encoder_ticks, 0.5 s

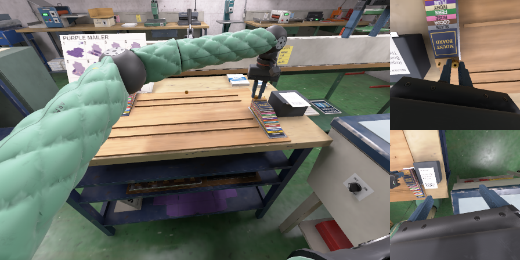R joints 0 113 14 92 114 -102 7, 599 -719 308, 0 0 -100, 0 -100 0, 110. L joints 98 -15 -86 70 96 -94 -121, 666 -432 80, 0 0 -100, 44 90 0, 17. Torso joints 472. Camera 142 -29 400, 74 -18 -65, -24 -97 -1
2053,3333,2209,3092,3341,882,2130,110,3163,1880,1067,2844,3142,979,675,17,472

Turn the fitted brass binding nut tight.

2054,3333,2209,3093,3341,883,2131,110,3153,1879,1077,2842,3132,968,355,14,473
